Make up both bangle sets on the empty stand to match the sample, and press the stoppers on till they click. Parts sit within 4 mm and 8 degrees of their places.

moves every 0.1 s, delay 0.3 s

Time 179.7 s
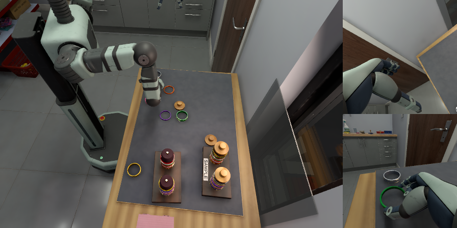C556 R472711447449568553572500569036t513506605i513572605m505537560r492534553e473618401 L497614472500600500401500483081t513510603i518411604m503411605r489410602e419571508

R517480449500519500500m500500497r500500498
R516480450500519500500
R516479451500519500500
R516479452500519500500t501512499m500500498r500501498
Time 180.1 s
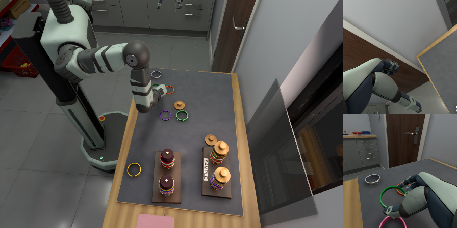C556 R479701428465569564588500548035t514507605i513573605m505537557r492534551e468608385 L497614472500600500401500483081t513510603i518411604m503411605r489410602e419571508

R516480451500519500500
R516480451500520500500
R516480450500520500500e484488487
R516480451500519500500m500501499r500501499e486489491
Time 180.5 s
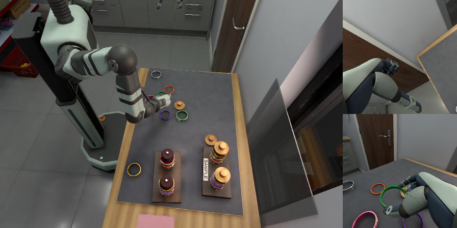C556 R487694410482568571597500525035t514507605i513573605m505537555r492534550e459601372 L497614472500600500401500483081t513510603i518411604m503411605r489410602e419571508

R516480452500519500500
R514480451500520499500
R510482450500520499500
R503486450500520500500
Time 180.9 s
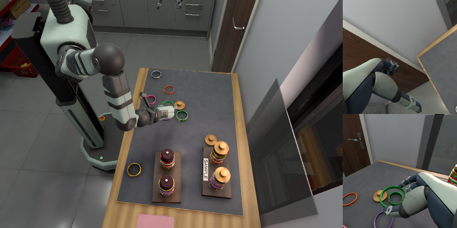C556 R496685386504568573600501493035t514507605i513573605m505537553r492535548e452595365 L497614472500600500401500483081t513510603i518411604m503411605r489410602e419571508

R497489449500520500500
R490492449499520500500e493499494
R484495448499520500500e494502493
R481499450500519500500e492503489
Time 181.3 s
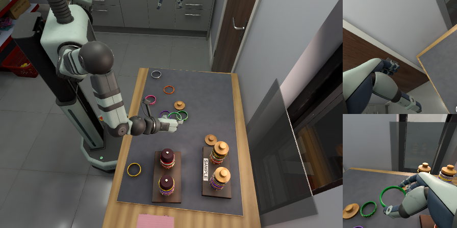C556 R502677364525568569594500465036t514507605i513573605m505538552r492536547e445591362 L497614472500600500401500483081t513510603i518411604m503411605r489410602e419571508

R480502452500519500500
R484507464500517499500
R489514480499513500500
R495514494500508500500
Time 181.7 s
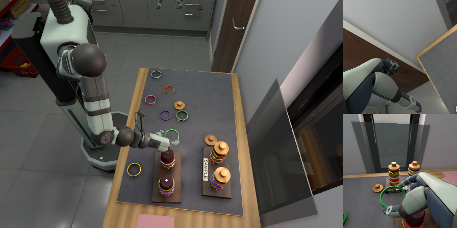C556 R497676342544568559580501440036t514507605i513573605m505538552r492536547e441591358 L497614472500600500401500483081t513510603i518411604m503411605r489410602e419571508

hold
hold
R499499501499500500500
hold
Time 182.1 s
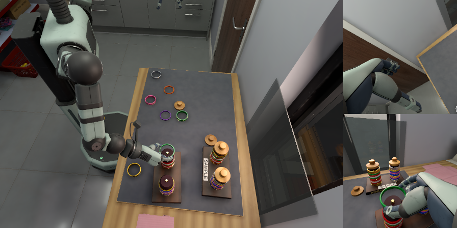C556 R493680331554568549567500425036t514507605i513573605m505538552r492536547e440593354 L497614472500600500401500483081t513510603i518411604m503411605r489410602e419571508

hold
R499506501500500499500
R500514502501500498500
R500519501501500498500
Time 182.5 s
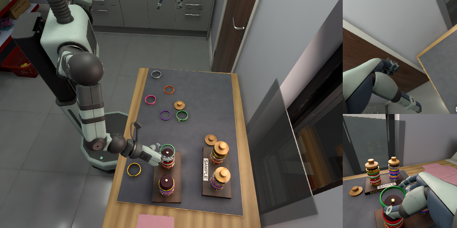C556 R493681331555568548566500425036t514507605i513573605m505538552r492536547e440593354 L497614472500600500401500483081t513510603i518411604m503411605r489410602e419571508

R499520500
R499521501
R499520501
R499512501
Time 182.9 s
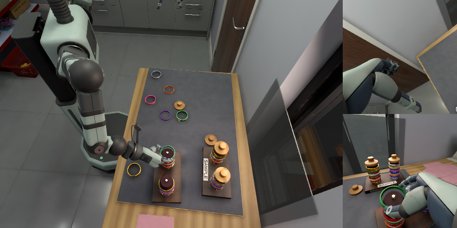C556 R494686331556567549566499425036t514507605i513573605m505538552r492536547e440598350 L497614472500600500401500483081t513510603i518411604m503411605r489410602e419571508

hold
R499499501
hold
Rt501510500i500491500
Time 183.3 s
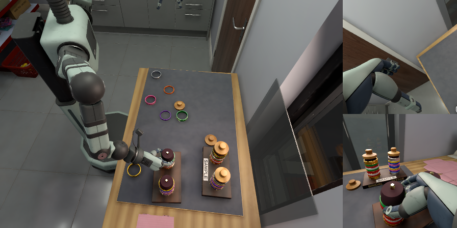C556 R494694331556567549566499425036t514507605i513572606m505538552r492536547e440604346 L497614472500600500401500483081t513510603i518411604m503411605r489410602e419571508

R499500501t500503500i500497500
Rt500499500i500501500
R499500501
R499500501t500499500i500501500
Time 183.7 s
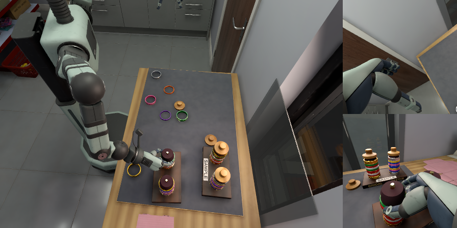C556 R494694331556567549566499425036t514507605i513572606m505538552r492536547e440604346 L497614472500600500401500483081t513510603i518411604m503411605r489410602e419571508

R498500500i500501500
R498498500t500497500i500503500
R498489500500501500500t499493500i500506500m500499503r500499502
R497477500500502500500t499491500i500509500m500499506r500499504
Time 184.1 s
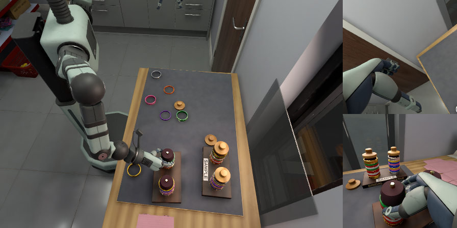C556 R494694331556567549566499425039t514504605i513574605m505538552r492536547e440605346 L497614472500600500401500483081t513510603i518411604m503411605r489410602e419571508

R494464497500504500500t499490499i500511499m500498506r500499504
R491456491500506500500t499493499i500507499m500500506r500499505
R487457480500509500500m500500504r500499504
R483464469500511500500m500501503r500499504
